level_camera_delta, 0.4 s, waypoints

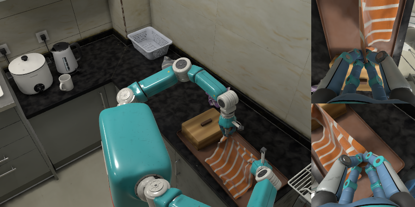R 376 1082 720, 12 62 78, 65 54 -53, 0, tips 0 -5 123, 4 0 123, 0 6 125, -7 0 127. L 273 1070 888, 9 99 -6, -24 -4 -97, 0, tips 0 7 124, 4 0 123, 0 -5 127, -8 0 128. Base. Camera 1259, -5 69 72, 100 7 0

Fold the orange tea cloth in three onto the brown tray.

R472514482500499500500t500534468i458500449m500455444r550500440 L471514484501500500500t500464466i460500450m500553437r553500437 B500500500
